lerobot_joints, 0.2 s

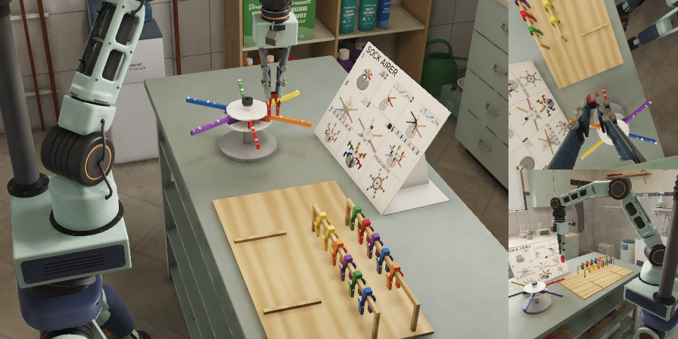R joints -40 28 -20 81 10 73 118, 509 245 1133, 0 0 -100, -99 13 0, 14. Torso joints 408. Base. Camera 3 -1294 1980, 24 80 -55, 96 -28 0
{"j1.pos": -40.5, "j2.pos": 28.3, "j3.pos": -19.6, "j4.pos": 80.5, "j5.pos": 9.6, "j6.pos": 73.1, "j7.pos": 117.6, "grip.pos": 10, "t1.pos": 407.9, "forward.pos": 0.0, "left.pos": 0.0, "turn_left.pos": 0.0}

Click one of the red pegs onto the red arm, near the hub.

{"j1.pos": -44.8, "j2.pos": 32.0, "j3.pos": -18.2, "j4.pos": 78.7, "j5.pos": 10.3, "j6.pos": 71.1, "j7.pos": 123.8, "grip.pos": 0, "t1.pos": 407.8, "forward.pos": 0.0, "left.pos": 0.1, "turn_left.pos": 0.0}
